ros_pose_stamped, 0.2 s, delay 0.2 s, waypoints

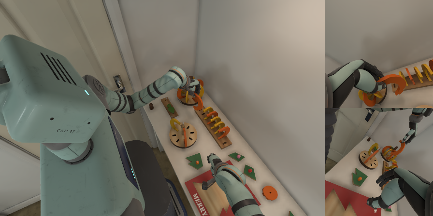R 358 -67 152, 0 0 -100, 34 94 0, 42, tips 13 12 105, 18 66 105, 3 67 105. L 456 252 253, 7 -15 -99, -91 -41 -1, 4, tips 12 -32 104, 20 -49 105, 5 -49 105. Base. Camera 132 -233 936, 17 57 -80, 91 -41 -10
right_pose: {position: {x: 0.3582, y: -0.0666, z: 0.1519}, orientation: {x: -0.174, y: -0.985, z: 0.002, w: 0.002}}
right_gripper: {position: 0.0419}
right_thumb: {thumb_x: 0.0128, thumb_y: 0.0120, thumb_z: 0.1046}
right_index: {index_x: 0.0176, index_y: 0.0664, index_z: 0.1050}
right_middle: {middle_x: 0.0035, middle_y: 0.0667, middle_z: 0.1053}
left_pose: {position: {x: 0.4562, y: 0.2524, z: 0.2535}, orientation: {x: 0.838, y: -0.539, z: 0.071, w: 0.041}}
left_gripper: {position: 0.0043}
left_thumb: {thumb_x: 0.0121, thumb_y: -0.0319, thumb_z: 0.1044}
left_index: {index_x: 0.0197, index_y: -0.0488, index_z: 0.1050}
left_middle: {middle_x: 0.0046, middle_y: -0.0489, middle_z: 0.1051}
base: {forward: 0.0000, left: 0.0000, turn_left: 0.000}

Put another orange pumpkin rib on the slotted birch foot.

right_pose: {position: {x: 0.3582, y: -0.0671, z: 0.1512}, orientation: {x: -0.178, y: -0.984, z: -0.002, w: 0.006}}
right_gripper: {position: 0.0420}
right_thumb: {thumb_x: 0.0130, thumb_y: 0.0123, thumb_z: 0.1045}
right_middle: {middle_x: 0.0035, middle_y: 0.0668, middle_z: 0.1053}
left_pose: {position: {x: 0.4199, y: 0.2449, z: 0.2576}, orientation: {x: 0.735, y: -0.674, z: 0.055, w: 0.052}}
left_gripper: {position: 0.0000}
left_thumb: {thumb_x: 0.0143, thumb_y: -0.0438, thumb_z: 0.1002}
left_index: {index_x: 0.0189, index_y: -0.0432, index_z: 0.1031}
left_middle: {middle_x: 0.0045, middle_y: -0.0435, middle_z: 0.1027}
base: {forward: 0.0001, left: 0.0000, turn_left: 0.000}
